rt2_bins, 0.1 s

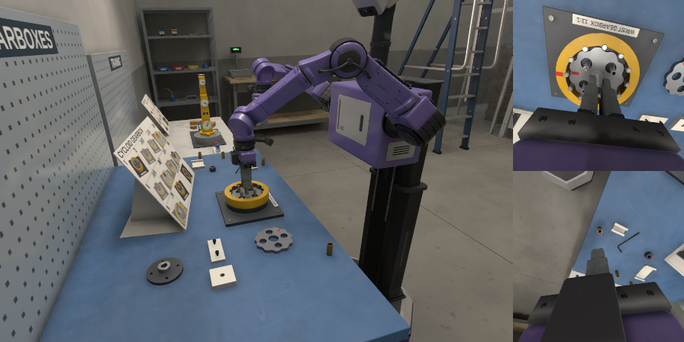R 380 -261 203, 0 0 -100, 82 57 0, 0. L 541 51 86, 0 0 -100, 0 100 0, 10. Base. Camera 728 894 514, -23 -88 -41, -96 27 -3

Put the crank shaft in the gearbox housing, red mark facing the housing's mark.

0 128 128 128 128 128 128 247 128 128 128 128 128 128 186 128 128 128
